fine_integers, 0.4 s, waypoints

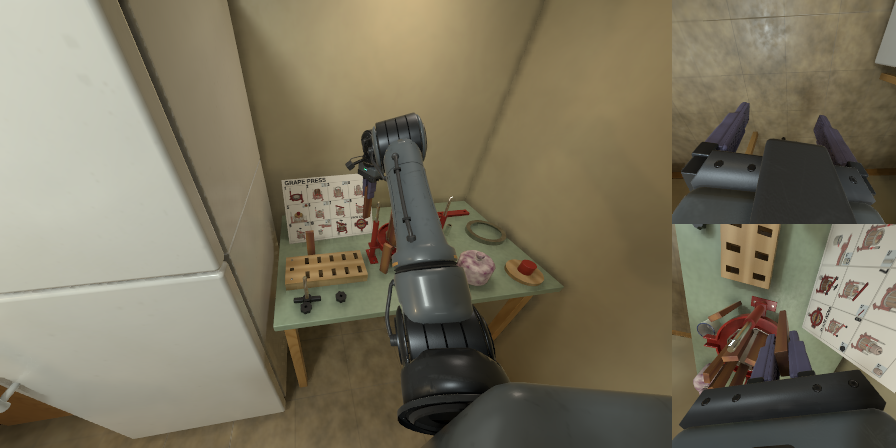R 102 -874 1027, 0 0 -100, 61 -79 0, 17. L 350 160 691, 0 0 -100, 0 -100 0, 94. Base. Head -85 37. Camera 167 -87 1465, 6 -80 -60, -100 -8 0
10161,-87396,102719,29713,10131,7,1746,34997,15965,69143,31402,-2,-1,9400,0,0,0,-14902,6461

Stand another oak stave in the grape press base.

1797,-88937,107888,29023,12101,75,47,35005,15961,69146,31417,-1,16,9400,-2,-7,2,-14890,6467
